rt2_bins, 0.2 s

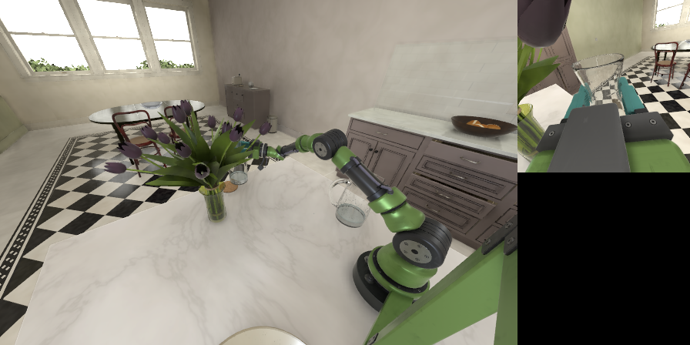R 702 50 1129, 76 65 6, 65 -76 2, 57. Camera 49 443 1481, 64 -53 -55, -64 -77 0

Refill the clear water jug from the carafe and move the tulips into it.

0 132 154 125 128 128 129 125
